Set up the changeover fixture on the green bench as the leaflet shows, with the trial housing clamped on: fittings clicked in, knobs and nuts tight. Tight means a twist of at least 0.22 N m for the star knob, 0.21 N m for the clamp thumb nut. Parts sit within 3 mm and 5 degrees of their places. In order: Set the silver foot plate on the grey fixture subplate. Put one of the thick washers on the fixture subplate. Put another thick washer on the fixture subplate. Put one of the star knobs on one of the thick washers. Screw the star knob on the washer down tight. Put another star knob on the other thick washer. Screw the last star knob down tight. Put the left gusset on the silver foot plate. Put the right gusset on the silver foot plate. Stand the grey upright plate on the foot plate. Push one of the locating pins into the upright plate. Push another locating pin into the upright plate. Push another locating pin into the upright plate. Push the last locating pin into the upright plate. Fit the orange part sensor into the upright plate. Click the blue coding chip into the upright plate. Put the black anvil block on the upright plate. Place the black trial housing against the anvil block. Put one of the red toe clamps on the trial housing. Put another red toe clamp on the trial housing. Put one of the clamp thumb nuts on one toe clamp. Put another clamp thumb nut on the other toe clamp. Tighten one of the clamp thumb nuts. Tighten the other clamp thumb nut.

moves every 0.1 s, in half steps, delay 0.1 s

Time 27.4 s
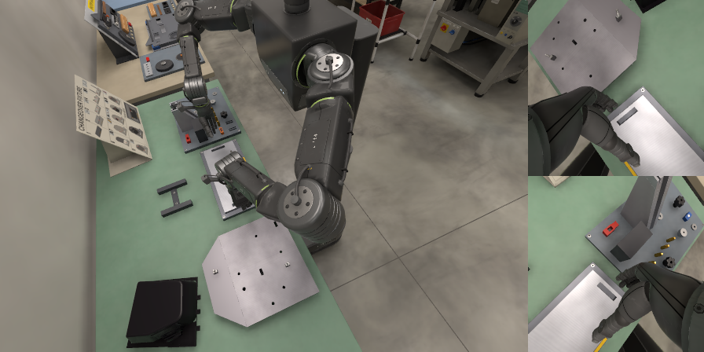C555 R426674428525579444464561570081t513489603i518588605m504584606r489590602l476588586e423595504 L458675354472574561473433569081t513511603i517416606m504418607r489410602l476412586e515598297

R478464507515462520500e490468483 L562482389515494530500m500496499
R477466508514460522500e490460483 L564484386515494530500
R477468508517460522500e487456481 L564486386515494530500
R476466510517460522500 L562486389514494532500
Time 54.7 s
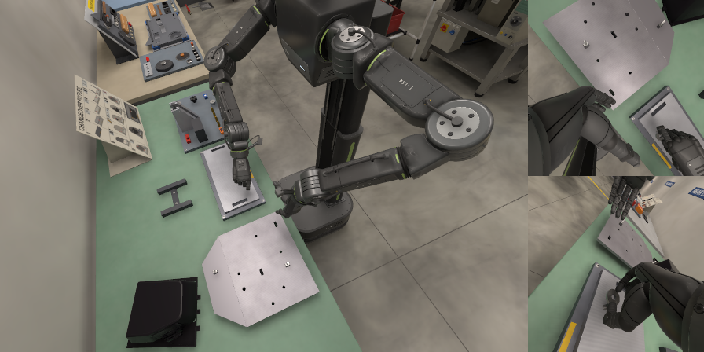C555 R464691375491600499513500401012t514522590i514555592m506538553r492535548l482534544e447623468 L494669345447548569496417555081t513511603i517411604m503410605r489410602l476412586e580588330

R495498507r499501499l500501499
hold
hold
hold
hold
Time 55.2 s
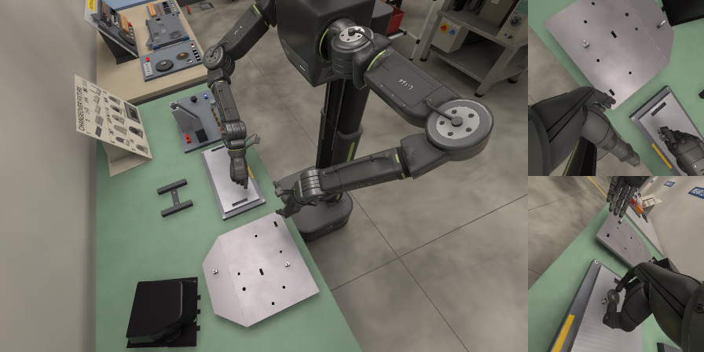C555 R462690376491600499513500401012t515522590i514555592m506538553r491536547l482536543e446623469 L494669345447548569496417555081t513511603i517411604m503410605r489410602l476412586e581588330

hold
R500504503497500498500
R499510502495500497500
R498514503495500497500
R498514503
R500516503
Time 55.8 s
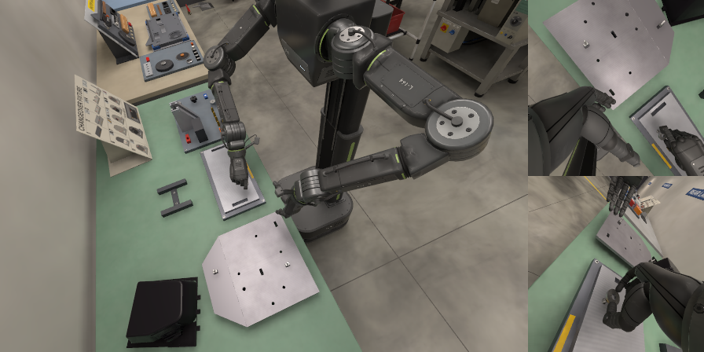C555 R462692376493600497513498401012t515522590i514555592m506538553r491536547l482536543e446624469 L494669345447548569496417555081t513511603i517411604m503410605r489410602l476412586e581588330

R502516501
R503520502e506502492
R500520503e506502492
R500514503
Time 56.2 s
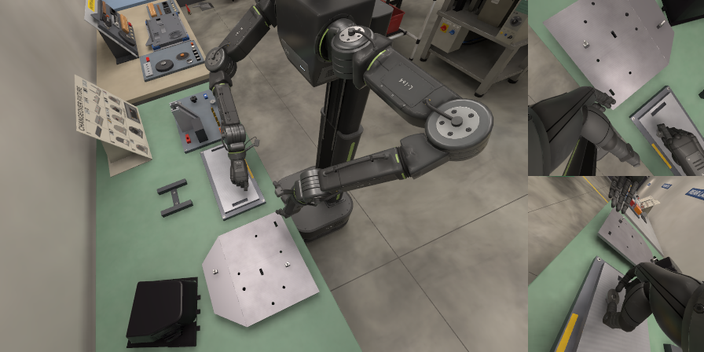C555 R462695376493600497513498401012t515522590i514555592m506538553r491536547l482536543e447625469 L494669345447548569496417555081t513511603i517411604m503410605r489410602l476412586e581588330

hold
hold
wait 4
Rt500502500i501496499
Rt500501500i500499500
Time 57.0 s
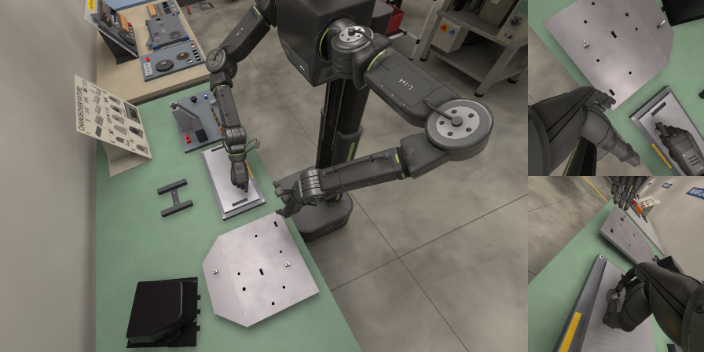C555 R462697376493600497513497401012t515522590i514555592m506538553r491536547l482536543e448625468 L494669345447548569496417555081t513511603i517411604m503410605r489410602l476412586e580588330

Rt500499500i500501500
Rt500498500i500502500
Rt500497500i500503500
Rt499493500i499508500m500499504r500498502l500500502
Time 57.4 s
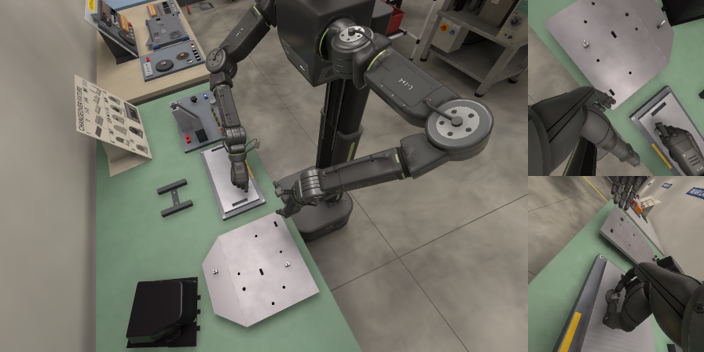C555 R462697376493600497513497401013t514522591i515556592m506538553r491536547l482536543e448625468 L494669345447548569496417555081t513511603i517411604m503410605r489410602l476412586e580588330

Rm500498506r500498505l501498504
Rm500498506r500498505l501497504
Rm500500505r500500503l501498504
Rm500501504r500500502l500500502
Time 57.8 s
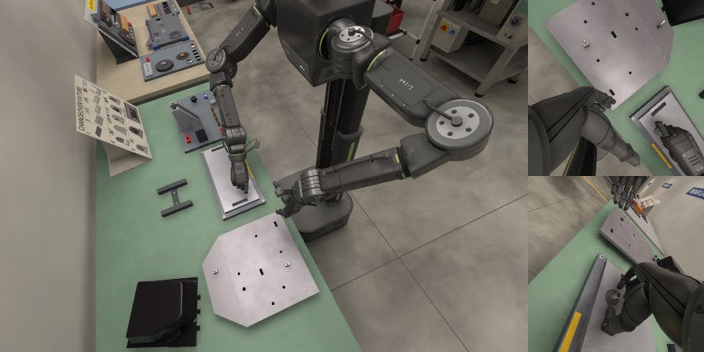C555 R462697376493600497513497401022t514515591i514563592m506536558r491533551l482534546e448625468 L494669345447548569496417555081t513511603i517411604m503410605r489410602l476412586e580588330

R500488503r500500502l500500502
R500468503
R498446513r500500502
R492428531500498500500l500500501
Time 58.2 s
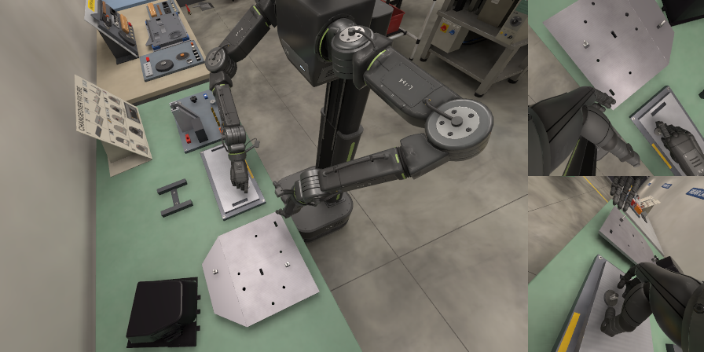C555 R462695376493600496513497401023t514515591i514564592m506537562r491533554l482533549e447624469 L494669345447548569496417555081t513511603i517411604m503410605r489410602l476412586e580588330

R483432562500496500500
R472454595500494500500
R464478619500494503500
R461492631500494503500e467470619
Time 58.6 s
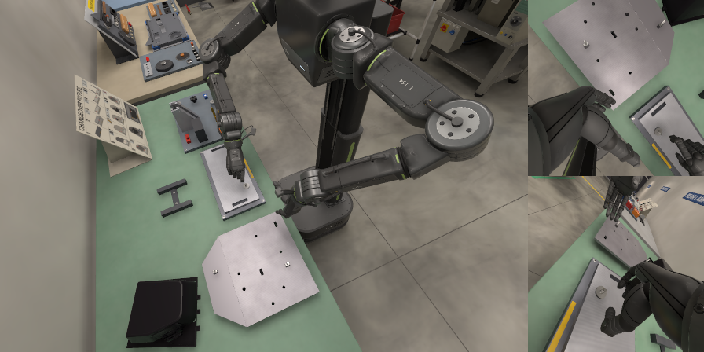C555 R459685384493600496515497401023t514515591i514564592m506537562r491533555l482533550e441619478 L494669345447548569496416555081t513511603i517411604m503410605r489410602l476412586e580588330

R460496636500494503500e474466619
R460498636502494501500
R460498636502494501500
R460498636502494501500
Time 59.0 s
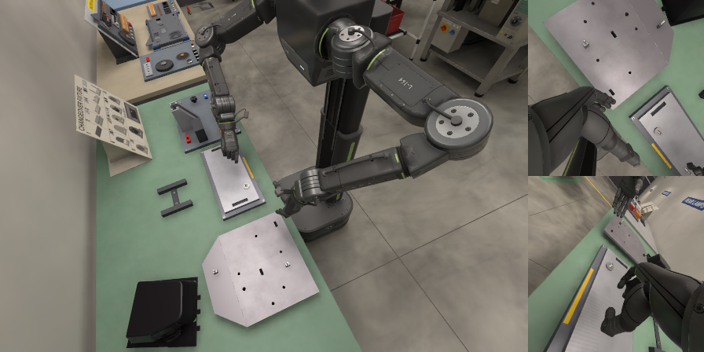C555 R452684405491599495518497402023t514515591i514564592m506537562r491533555l482533550e436615498 L493669345447548569496416555081t513511603i517411604m503410605r489410602l476412586e580588330

R460498636502494501500
R460498636502492501500
R459500638e514436598
R459498638500494503500e518430592
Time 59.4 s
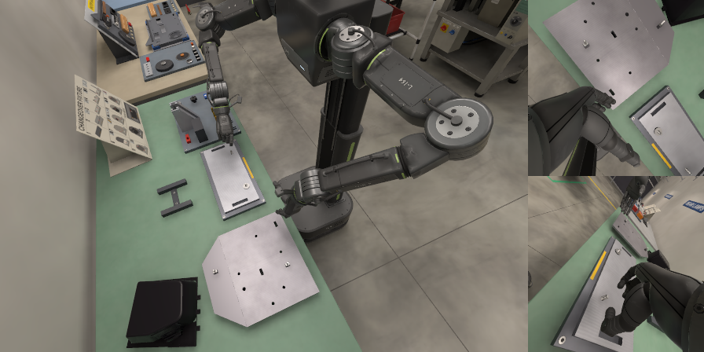C555 R445683427490599495522498402023t514515591i514564592m506537562r491533555l482533550e437607518 L494669345447548569496416555081t513511603i517411604m503410605r489410602l476412586e580588330

R457498636500494503500e528440591
R460498636500494503500e540456592
R460498636502494501500e554474597
R460498636502494501500e565488598
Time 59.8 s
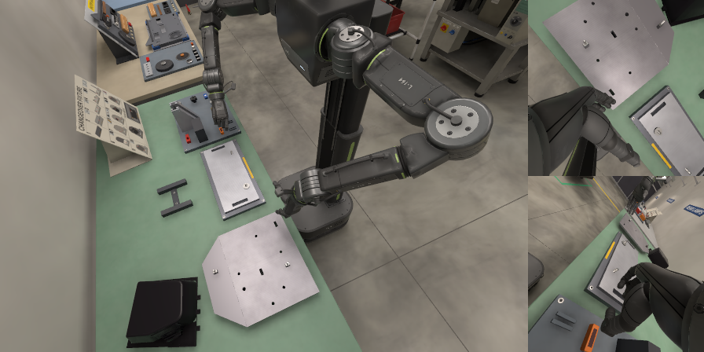C555 R438683449488599495525498403023t514515591i514564592m506537562r491533555l482533550e441597534 L494669345447548569496416555081t513511603i517411604m503410605r489410602l476412586e580588330

R458498635500494503500e572496593
R458498635499494502500e569498579
R458498635499494502500e568492570
R460498636500494503500
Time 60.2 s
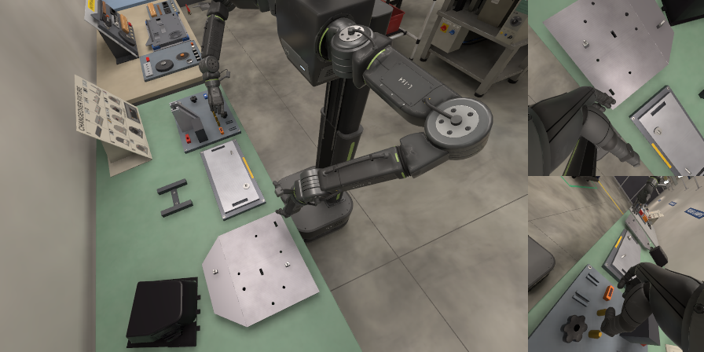C555 R431683471487599495529499404023t514515591i514564592m506537562r491533555l482533550e452596550 L494669345447548569496417555081t513511603i517411604m503410605r489410602l476412586e580588330

R458498635500492503500
R459498633500492503500
R459498633500494503500
R459498633500494503500
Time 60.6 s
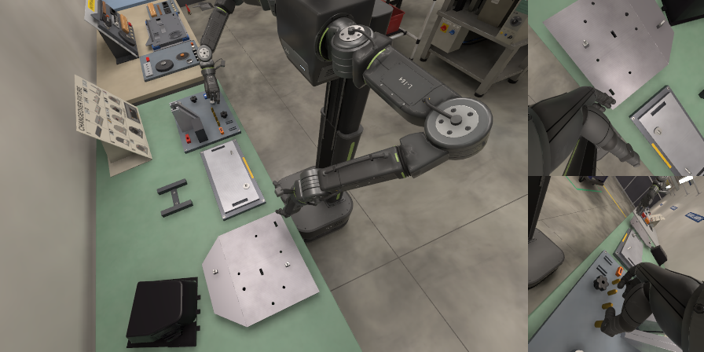C555 R424682493487599494533498405023t514515591i514564592m506537562r491533555l482533550e462595558 L494669345447548569496417555081t513511603i517411604m503410605r489410602l476412586e580588330

R459498633500494503500
R459498633500494503500
R465512622502494504500
R471536600
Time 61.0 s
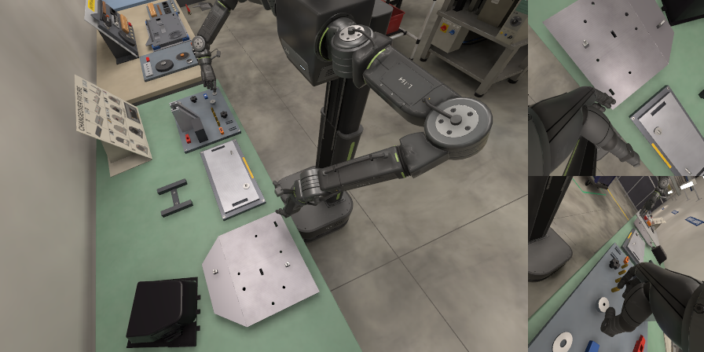C555 R417682515485599493536498407023t514515591i514564592m506537562r491533555l482533550e466594561 L493669345447548569496417555081t513511603i517411604m503410605r489410602l476412586e580588330

R480554569
R491562537e468526472
R497552515
hold
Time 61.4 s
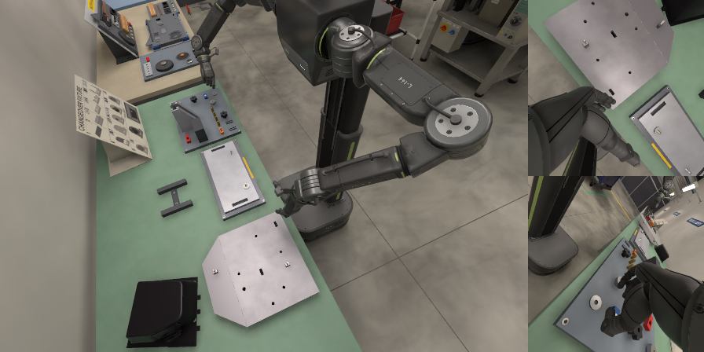C555 R413689529485598492537499407023t514515591i514564592m506537562r491533555l482533550e463598559 L493669345447549569496417555081t513511603i517411604m503410605r489410602l476412586e580588330

hold
hold
hold
R502500501
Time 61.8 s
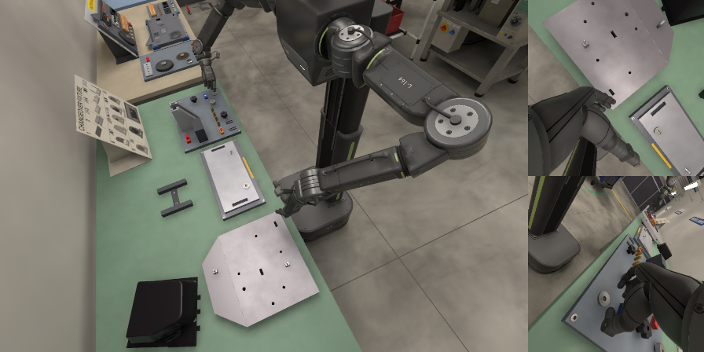C555 R413693529484599493537500407023t514515591i514564592m506537562r491533555l482533550e461599557 L493669345447549569496417555081t513511603i517411604m503410605r489410602l476412586e580588330

R502500501500498500500
hold
hold
hold
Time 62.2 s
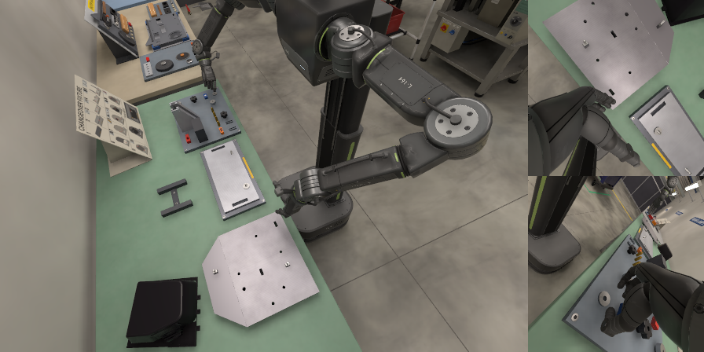C555 R413693530484599493538500408023t514515591i514564592m506537562r491533555l482533550e461599557 L493669345447549569496417555081t513511603i517411604m503410605r489410602l476412586e580588330

hold
hold
R501498498
R502498497
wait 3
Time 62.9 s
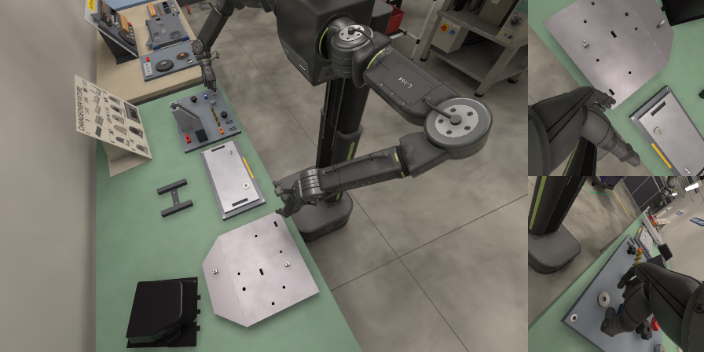C555 R413693529484599493538500408023t514515591i514564592m506537562r491533555l482533550e461599557 L493669345447549569496417555081t513511603i517411604m503410605r489410602l476412586e580588330

R501510498
R501522498500502500500
R501532496
R502534497t500503500i500497500
